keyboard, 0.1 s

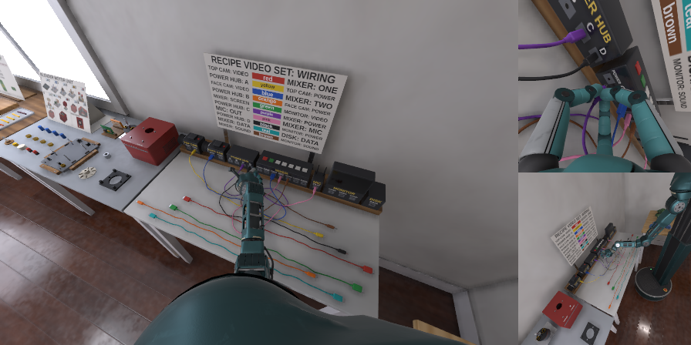R -15 714 588, 30 48 82, 90 -44 -8, 1, tips 0 -12 151, 1 0 146, -12 7 151. Base. Head -18 50. Camera 794, 0 76 65, 100 0 0

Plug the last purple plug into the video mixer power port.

> w1 x1 thumb 0 -2 1 index 2 2 2 middle -3 1 3
